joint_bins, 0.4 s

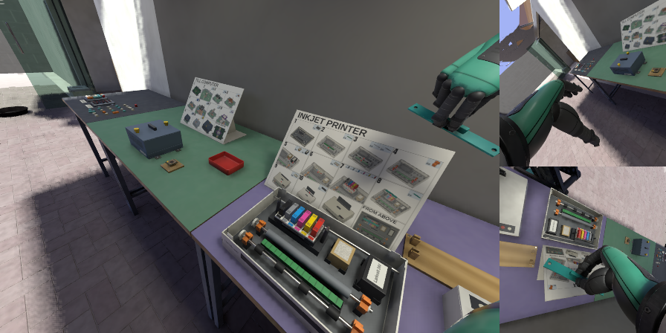R joints 35 129 -13 90 139 -95 -101, 352 -513 347, 22 -44 -87, 5 90 -44, 3, tips 15 37 124, 23 55 125, 6 56 124, -10 43 56, -22 42 51. L joints 77 69 -18 104 68 -89 20, 531 395 375, 34 1 -94, -94 -1 -34, 96, tips 15 12 123, 21 -106 124, 4 -106 125, -13 -107 122, -28 -104 102. Torso joints 197. Base. Camera 169 -30 439, 78 -30 -56, -32 -94 6

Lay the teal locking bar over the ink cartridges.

87 124 178 137 152 128 153 0 128 128 128 128 128 128 128 128 128 128 128 128 128 128 128 127 128 128 128 128 129 128 255 128 128 128 128 128 128 128 128 128 128 128 128 128 128 128 128 128 128 128
